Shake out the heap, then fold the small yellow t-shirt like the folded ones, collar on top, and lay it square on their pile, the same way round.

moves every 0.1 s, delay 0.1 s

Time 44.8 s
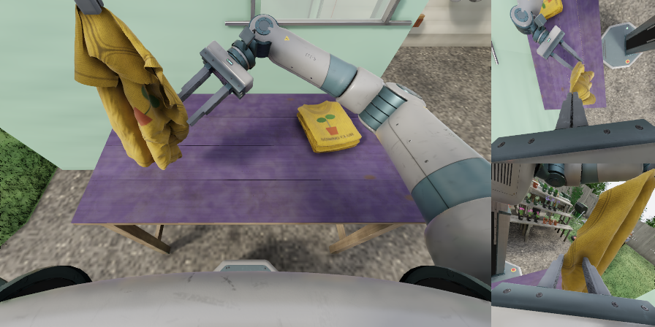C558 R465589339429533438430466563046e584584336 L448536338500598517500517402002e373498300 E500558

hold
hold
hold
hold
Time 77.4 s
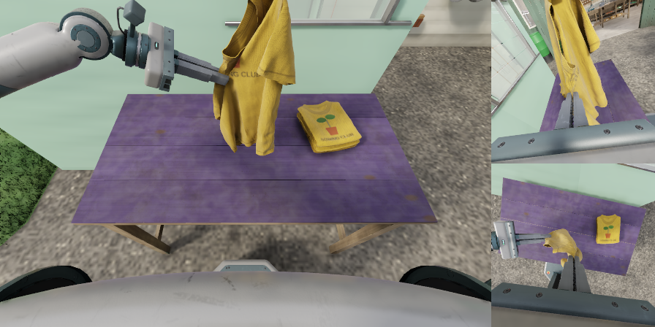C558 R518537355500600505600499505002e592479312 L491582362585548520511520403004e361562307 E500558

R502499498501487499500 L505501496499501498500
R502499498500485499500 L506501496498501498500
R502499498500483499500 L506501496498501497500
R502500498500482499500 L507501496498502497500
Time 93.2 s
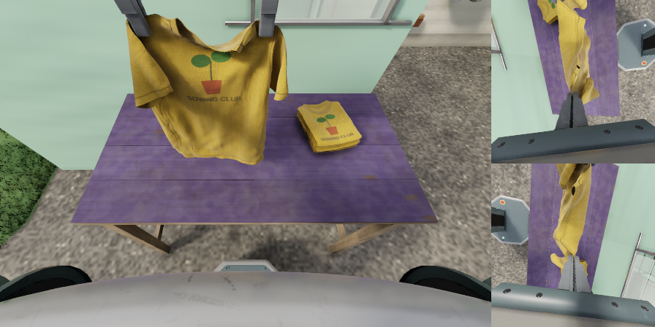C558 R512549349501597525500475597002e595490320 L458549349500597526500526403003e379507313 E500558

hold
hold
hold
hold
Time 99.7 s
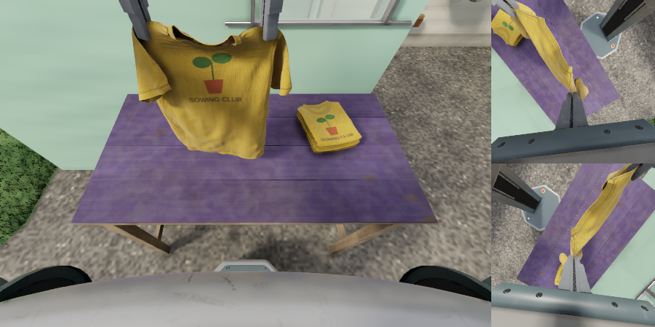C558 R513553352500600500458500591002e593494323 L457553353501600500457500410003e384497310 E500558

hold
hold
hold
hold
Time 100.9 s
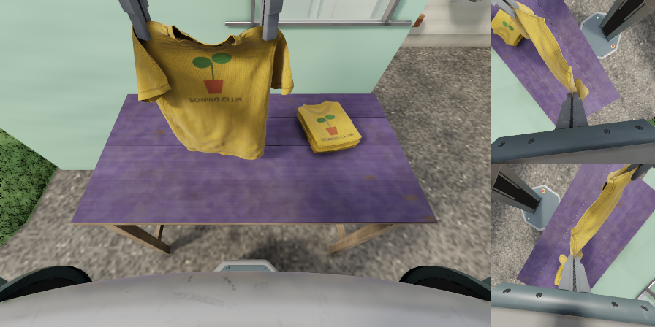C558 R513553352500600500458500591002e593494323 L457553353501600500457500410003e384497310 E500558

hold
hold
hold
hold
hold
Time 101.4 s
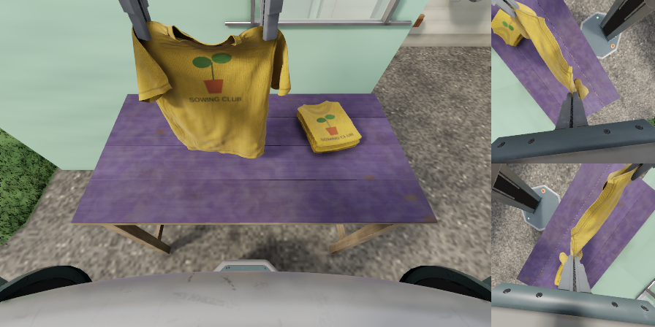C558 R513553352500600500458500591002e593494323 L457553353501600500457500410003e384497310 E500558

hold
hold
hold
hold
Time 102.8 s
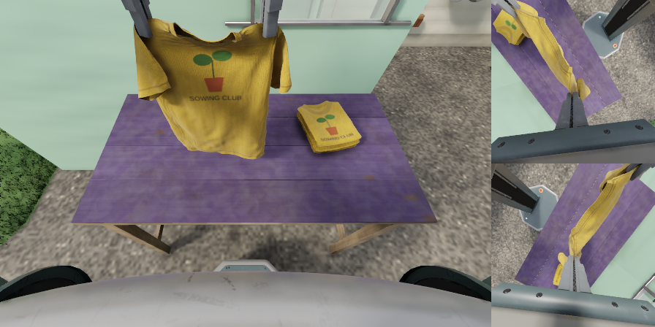C558 R513553357499600502460497591002e593495324 L457553357502600502459503409003e384498312 E500558

R500500537506503505500e500507504 L500499537507497496500e504506507
R500499543507504506500 L501500543508496495500e505507508
R501499547509504506500 L501500547508496494500e506510511
R501501552509504507500 L501501552509496493500e506512512
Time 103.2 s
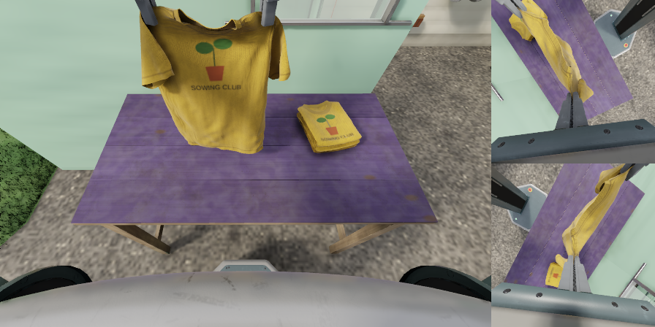C558 R513553368494600508463491592002e593497325 L457553368506599508462510408003e385499313 E500558

R501502555509504507500 L501502555509496493500e507514514
R500503557509504508500 L501503558510496493500e508515515
R500504558510504508500 L501504558510495492500e510515516
R500506558510504508500 L501505558510496492500
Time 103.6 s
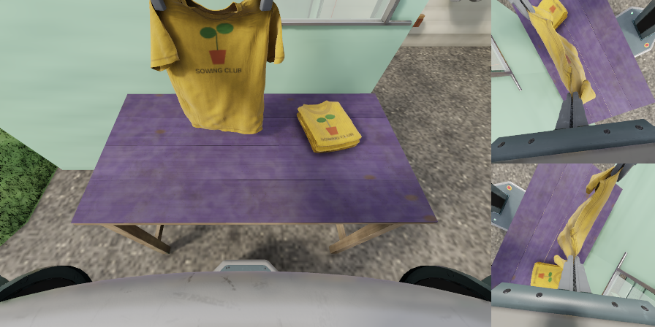C558 R513554389486597519470478593002e592503328 L457554389515597519468523408003e388505318 E500558

R500506557510504508500 L501506557510496492500
R500508555509504508500 L501508555509497492500
R500509552509503507500 L501509553509497492500e513519517
R500510548508503507500 L501510548508497493500
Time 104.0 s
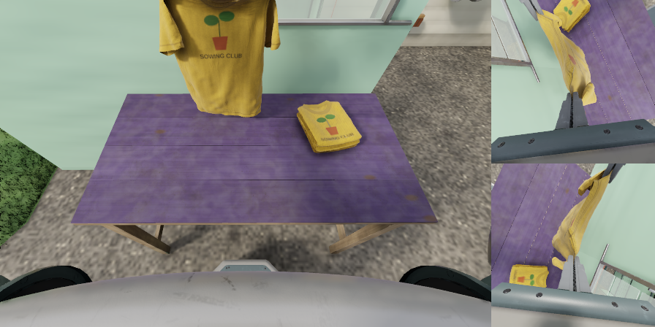C558 R513556409478593529477466591002e589509332 L457556409523593529475534409003e392511324 E500558

R500510543508502506500 L501510544508497494500
R500509537507502506500 L502509537507498495500
R500509531506501505500 L501508532506498495500
R500507524504501504500 L501507525504499496500
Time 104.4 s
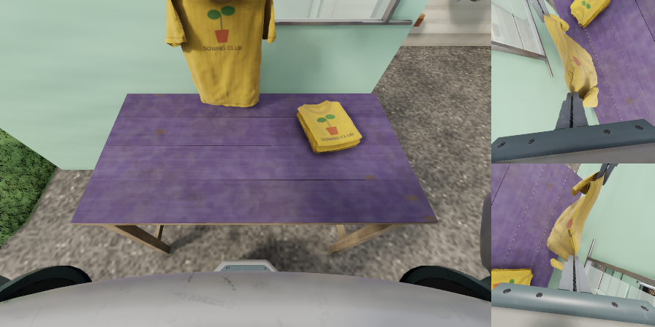C558 R513560423473589536481458589002e587514334 L457560423528589536480542412003e395515327 E500558

R501506517503501503500 L501506517503499497500
R501507505 L501508505
R501510493 L501510493
R500514483499500501500 L501513482499500500500e490503496
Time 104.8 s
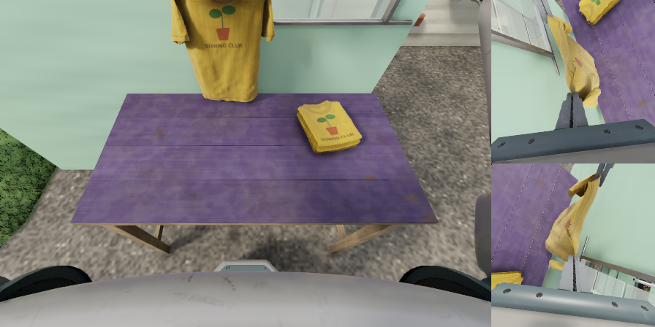C558 R513563430470587540484454587002e587518336 L458563430531586540483546413003e396519328 E500558

R501517477 L501517477
R500521474497500500500 L501520474497500500500
R501524472497500500500 L500523472
R500527469496500500500e515506497 L500526469497500499500
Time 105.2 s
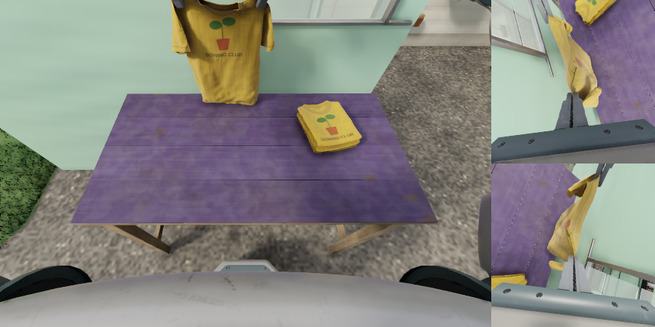C558 R513570423470587539484455588002e593520335 L458570423531587538483545412003e389521326 E500558

R501528467 L500528467497500499500
R500530464496500500500 L500530464496500500500
R501532461496500500500 L501532462496500500500
R501534460495500500500 L501535460496500500500e483511491
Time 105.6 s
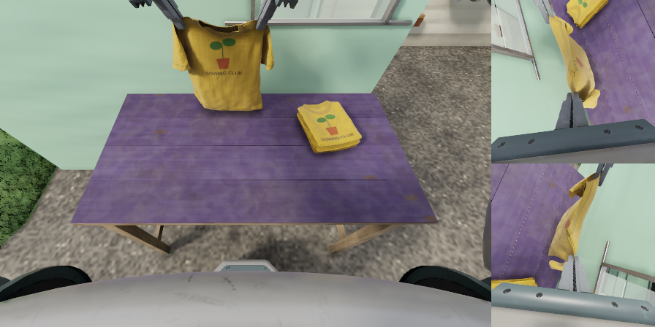C558 R513580412470589535484459590002e600522333 L458580412531588535483542411003e382524322 E500558

R501536459496500500500 L501536459495500500500e483511490
R501537458496500500500 L501536458495501500500e484510490
R501537457496500501500 L500537457495501500500
R501537456495500501500 L500537457496500500500
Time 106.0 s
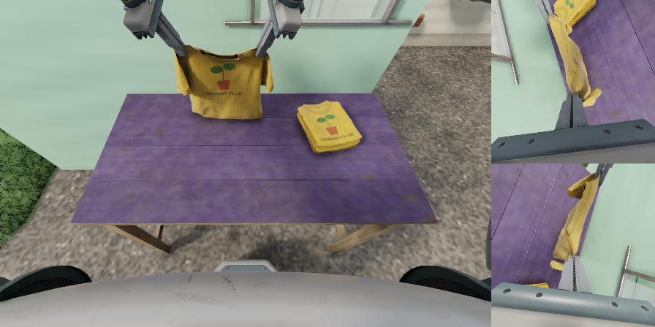C558 R513593398470590531484463592002e606526331 L458593398531590531483537409003e375528318 E500558

R501537457495500500500 L500538457496500500500
R500537457495499500500 L501537457496500500500
R501537458496500500500 L501536458495500500500
R501536459496500500500e506515500 L501535459495500500500e491514494
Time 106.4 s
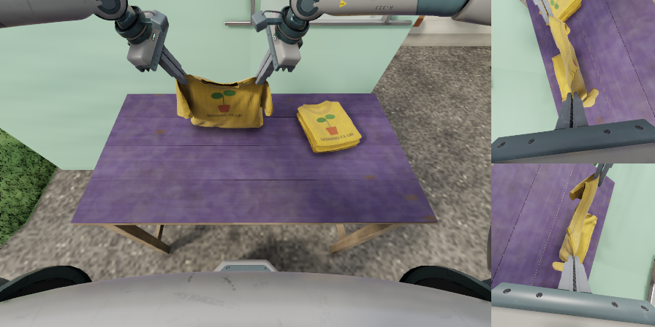C558 R513606384470592526484468593002e611531331 L457606384531591527483533407003e369533314 E500558

R500534460496500500500e504514500 L501534460495500500500e490514494
R500532462496500500500e503514501 L500533462496500500500e492513494
R501531464496500500500e503516501 L500532464496500500500e493514495
R501529466496500500500 L500529467497500500500e494513496
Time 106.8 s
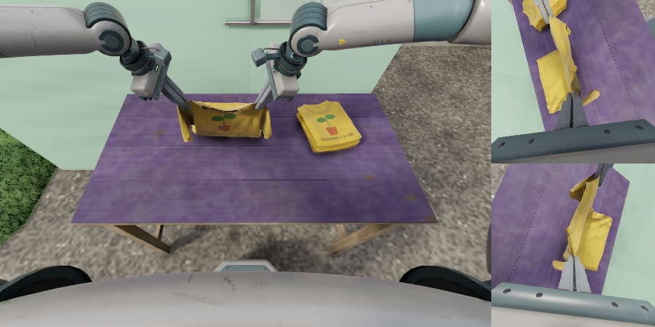C558 R513616372470592523484471594002e612535331 L457617372531592522483529406003e366537312 E500558

R501526469496500500500 L501526469497500500500
R500523472496500500500 L501523471497500500500
R501522475 L501521475497500500500
R501518478498500500500 L500518478
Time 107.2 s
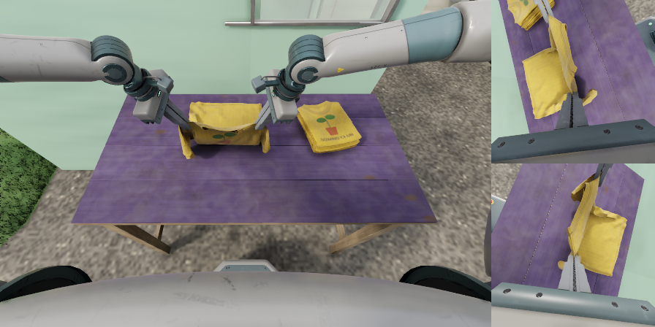C558 R513627360470593519484476596002e613541331 L457628361531593519483525405003e364542310 E500558

R501515481498500500500 L500515482498500500500
R500509488 L501509488
L501504493
R500501498
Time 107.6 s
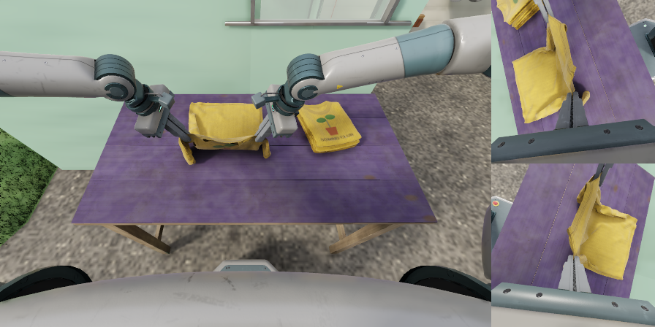C558 R513633355470594517484478596002e613544331 L457633355531594517483523404003e363545310 E500558

hold
hold
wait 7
R497500496 L505501496
R493502493501501501500 L509502494501500499500
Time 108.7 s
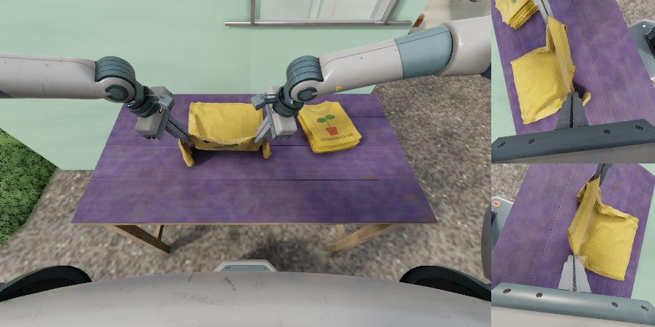C558 R512633355470594517484478596002e613544331 L458633355531594517483523404003e363545310 E500558

R490505490 L512505490501499499500
R490507488501501502500 L513506489501499498500
R490508487501501502500 L513509486501498498500
R489510486501502502500 L514510486501498498500
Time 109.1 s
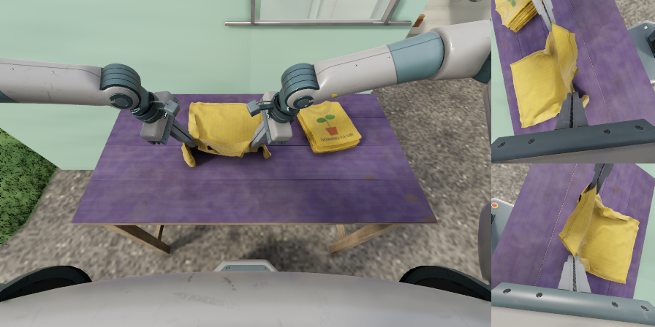C558 R509635351468593518486476596002e611547332 L462635352533593518485524404003e364547311 E500558

R489512485502502502500 L514512485501498498500e505510506
R488513484502502503500 L515513484501498498500
R489514483e494518503 L515514483502499498500
R490514483501502503500e492516503 L514514483502499498500
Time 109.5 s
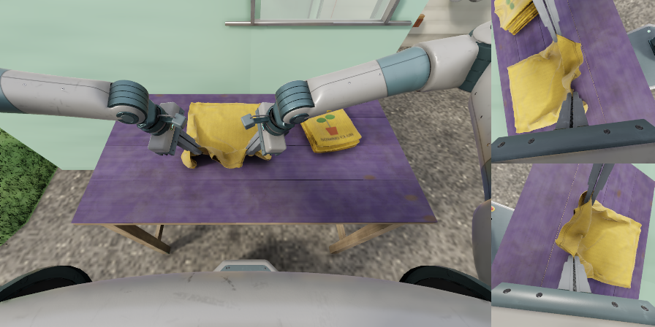C558 R505640346466592521488474596002e609553333 L466640347534592521487526404003e366551313 E500558

R494514484501502502500e497518501 L510514484502498497500
R497514485501502502500e500519499 L506513485
R500513486501501502500e503519497 L503512486501498498500
R501512487501501502500e502517497 L502512487501499498500
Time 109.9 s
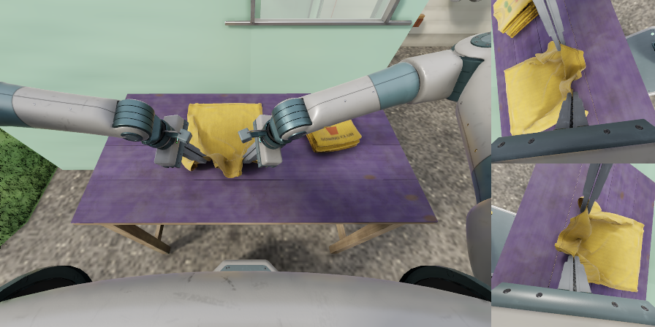C558 R503644342465591522491473596002e608558334 L469644342536590523489528405003e366556312 E500558

R502511488501501502500e503517496 L501511489501499498500
R501509490e503514497 L501509490
R501506493501501501500e502509498 L501505493
hold
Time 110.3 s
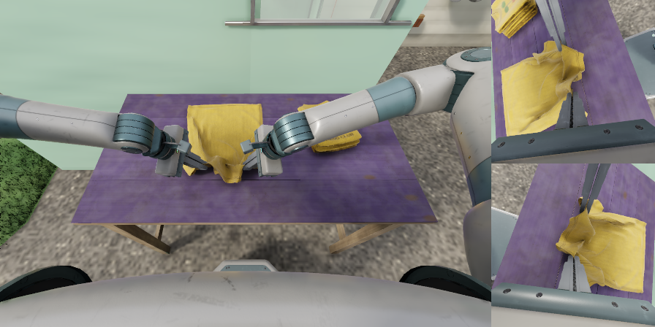C558 R503648338463590524492471596002e609564333 L469648338538590524491529405003e365561311 E500558

hold
hold
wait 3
L500500500
hold
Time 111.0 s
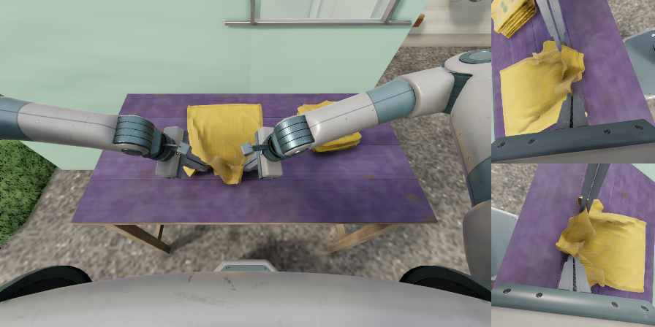C558 R503648338463590524492471595002e609564333 L469648338538590524491529405003e365561311 E500558

hold
hold
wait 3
R501503495 L498502494501499500500
R502506490501500499500 L495505490
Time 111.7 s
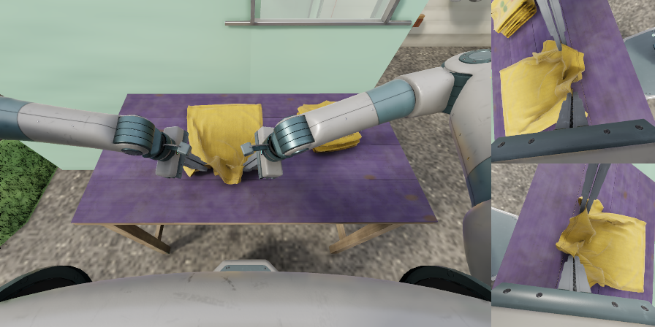C558 R503648338463590524492471595002e609564333 L469648338538589524491529405003e364561310 E500558

R503509486502501499500 L492508486502499501500
R503509485 L491509485
R504509486502501499500 L491509485502500501500
R504508486502500499500 L491508486502500501500
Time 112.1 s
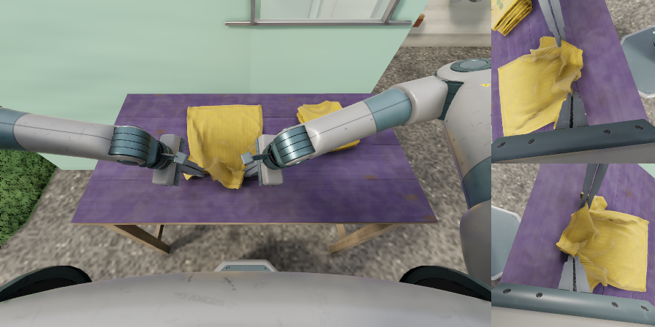C558 R504652333464590526493469595002e608569332 L466652334537589526491531405003e362564307 E500558

R506506485503500499500 L489506485503499501500
R507504483503500499500 L487504483503499502500
R509502482503501498500e500507499 L485502482503499502500
R509501482503501498500 L485501482503500502500
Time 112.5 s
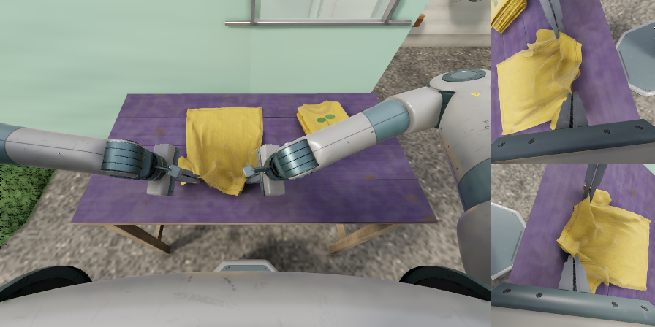C558 R506654328466589529492466594002e608573331 L461654329535589529491534406003e358567302 E500558

R509501482503501498500 L485501482503500502500
R508502482503501498500 L485502484
R507503484504501497500 L489502489501499501500
R506503486504501497500
